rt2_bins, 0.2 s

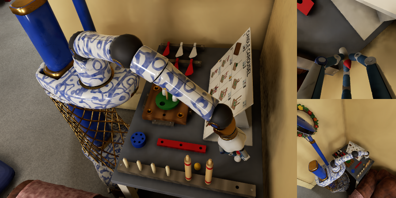R 711 -19 856, 28 18 -94, 80 50 34, 15, tips 0 -15 146, 13 7 145, -14 8 146. Base. Camera 758 -490 1694, -43 49 -75, 84 52 -14

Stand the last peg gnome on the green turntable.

0 105 122 132 128 128 139 255 128 128 128 128 128 128 128 128 128 128 128 128
